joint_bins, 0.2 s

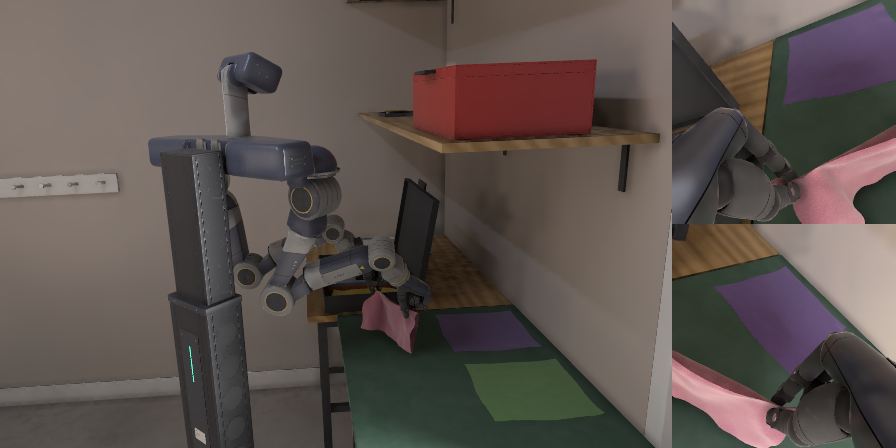R joints 83 -21 -25 130 20 -85 -32, 305 -334 128, 6 15 -99, 92 -39 0, 0, tips 15 36 125, 17 50 125, 6 44 68, -10 42 60, -21 40 54. L joints -42 21 -15 93 -9 -78 36, 378 -163 128, -6 -14 -99, -92 40 0, 0, tips 14 -38 125, 17 -52 126, 6 -45 64, -10 -43 57, -22 -42 52. Torso joints 660. Base. Camera -807 -1072 721, 72 65 -25, 66 -75 -4

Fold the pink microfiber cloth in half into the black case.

127 126 129 120 128 137 125 0 128 128 128 128 128 128 128 128 128 128 128 128 128 128 128 129 126 128 122 127 137 129 0 128 128 128 128 128 128 128 128 128 128 128 128 128 128 128 128 128 128 128
